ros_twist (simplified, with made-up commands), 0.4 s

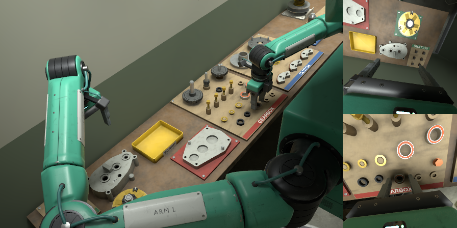R 418 -269 25, 0 0 -100, 0 -100 0, 48. L 598 347 263, 1 -1 -100, 0 100 -1, 110. Base. Camera -32 628 880, 54 -51 -67, -75 -66 -10

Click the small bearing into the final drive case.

right_twist: {linear: {x: 0.000, y: 0.006, z: 0.000}, angular: {x: 0.00, y: 0.01, z: -0.02}}
right_gripper: {position: 0.018}
left_twist: {linear: {x: 0.000, y: 0.000, z: 0.000}, angular: {x: 0.00, y: 0.00, z: 0.00}}
left_gripper: {position: 0.110}
cmd_vel: {linear: {x: 0.000, y: 0.000}, angular: {z: 0.000}}
